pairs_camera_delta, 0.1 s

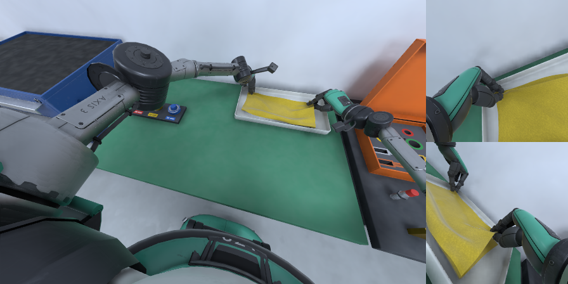R 422 -158 603, -14 -5 99, -24 -97 -8, 0, tips 15 47 122, 25 54 127, 5 39 119, -10 43 57, -21 40 52. L 186 -246 683, 30 47 83, -17 88 -43, 0, tips 16 -39 124, 24 -49 125, 6 -50 125, -10 -42 57, -22 -42 52. Base. Head 16 49. Camera 467, -4 -55 -83

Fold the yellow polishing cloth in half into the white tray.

R: position x=+0 y=+0 z=+0 grip=+26 thumb thumb_x=+0 thumb_y=-23 thumb_z=+2 index index_x=+0 index_y=+17 index_z=-2 middle middle_x=+1 middle_y=+30 middle_z=+6 ring ring_x=+0 ring_y=-1 ring_z=+4 little little_x=+0 little_y=-1 little_z=+5 | L: position x=+0 y=-1 z=+0 grip=+32 thumb thumb_x=-1 thumb_y=+17 thumb_z=+0 index index_x=+1 index_y=-21 index_z=+1 middle middle_x=+0 middle_y=-23 middle_z=+1 ring ring_x=+0 ring_y=+2 ring_z=+8 little little_x=+1 little_y=+2 little_z=+4 | head pan=-0.1 tilt=+0.0
